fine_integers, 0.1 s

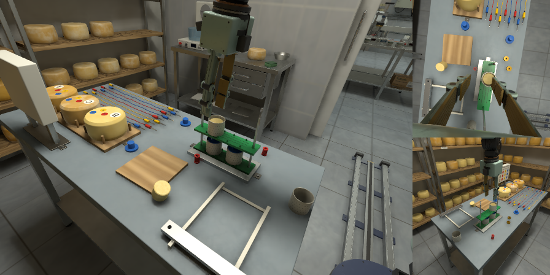R 830 217 224, 10 1 -100, 0 -100 -1, 67. Base. Camera 529 717 496, 45 -70 -56, -82 -57 6
82980,21700,22367,-31287,-29,-1514,6732,0,0,0

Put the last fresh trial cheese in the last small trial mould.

82787,26234,19906,-31219,-35,-2387,6731,-4,-11,1
